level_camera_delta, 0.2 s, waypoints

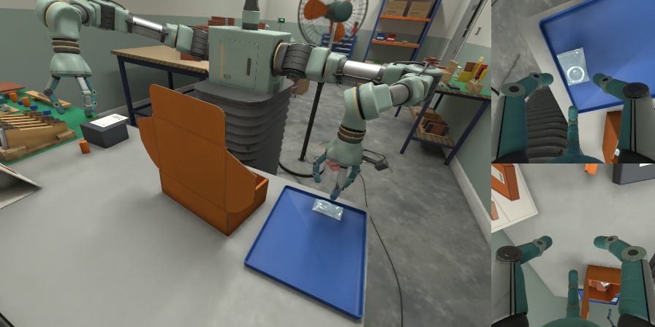R -470 277 662, 7 97 -24, 91 4 42, 73, tips 0 -45 147, 38 22 147, -38 22 147. L 275 388 512, 1 100 1, -22 1 -97, 70, tips 0 43 146, 37 -22 146, -37 -21 146. Base. Camera 476, 4 55 84, 100 -8 0

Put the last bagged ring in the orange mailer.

R500500500500500500501t500500500i500500500m500500500 L500503499500501500505t500503500i503499500m497498500 B500500500
